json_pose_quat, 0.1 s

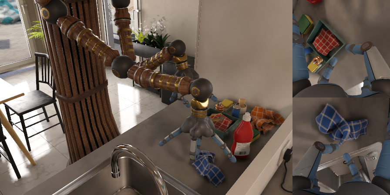R 900 -262 990, 5 -13 -99, 25 -96 14, 25, tips 0 -22 179, 146 0 158, 0 23 179, -146 0 157. L 732 22 1049, 37 -4 -93, -17 -98 -3, 43, tips 0 31 179, 144 0 160, 0 -31 179, -144 0 160. Base. Camera 1223 -991 1686, -54 69 -48, 80 60 -3
{"right": {"position": [0.900, -0.262, 0.990], "rotation": [0.067, 0.990, 0.126, 0.018], "gripper": 0.025, "thumb": [0.000, -0.022, 0.179], "index": [0.146, 0.000, 0.158], "middle": [0.000, 0.023, 0.179], "ring": [-0.146, 0.000, 0.157]}, "left": {"position": [0.732, 0.022, 1.049], "rotation": [0.002, 0.978, -0.089, 0.189], "gripper": 0.043, "thumb": [0.000, 0.031, 0.179], "index": [0.144, 0.000, 0.160], "middle": [0.000, -0.031, 0.179], "ring": [-0.144, 0.000, 0.160]}, "base": [0.000, 0.000, 0.000]}

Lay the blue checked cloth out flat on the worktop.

{"right": {"position": [0.900, -0.261, 0.987], "gripper": 0.026, "thumb": [0.000, -0.023, 0.179], "index": [0.146, 0.000, 0.157], "middle": [-0.001, 0.023, 0.179], "ring": [-0.147, 0.000, 0.158]}, "left": {"position": [0.732, 0.022, 1.048], "index": [0.147, 0.000, 0.157], "middle": [0.000, -0.032, 0.179], "ring": [-0.147, 0.000, 0.156]}}
